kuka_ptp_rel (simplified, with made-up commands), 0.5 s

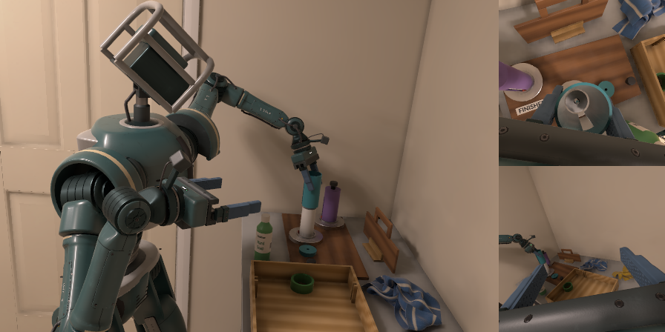R joints 19 38 33 143 -78 76 -2, 336 -202 1269, 56 83 -7, 83 -56 -1, 110. L joints 36 114 -58 100 -57 43 -33, 360 573 1021, 46 -10 -88, -21 -98 0, 56. Torso joints 441. Base. Camera 602 -992 1619, -28 90 -33, 95 32 7

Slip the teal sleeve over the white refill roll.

R: PTP_REL {A1 -0.04, A2 -0.03, A3 0.09, A4 0.01, A5 0.06, A6 0.04, A7 -0.02}
L: PTP_REL {A1 -2.50, A2 -6.18, A3 -7.04, A4 -2.12, A5 -1.51, A6 -9.60, A7 -2.53}
L: GRIP(53.3)
